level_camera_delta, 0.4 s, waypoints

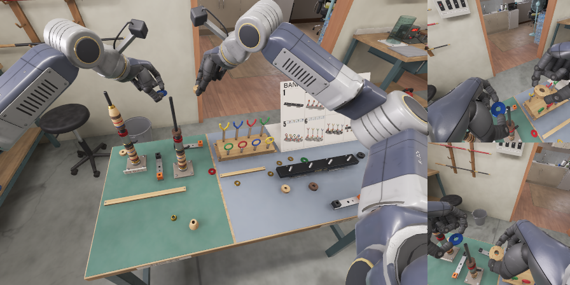R -42 279 498, -47 88 -6, -12 0 99, 17, tips 16 23 124, 15 66 125, 7 44 66, -10 42 59, -22 41 54. L -143 296 485, 47 88 5, 11 0 -99, 16, tips 17 -25 107, 18 -67 108, 6 -45 63, -10 -42 56, -22 -42 51. Base. Head -12 45. Camera 651, 0 71 70, 100 0 0

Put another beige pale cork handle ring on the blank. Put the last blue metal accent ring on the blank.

R501500500500500500485t500505499i500494499m500500500r500500500l500500500 L521504500500500500485t500493497i501507498m500500500r500500501l500500500 B500500500
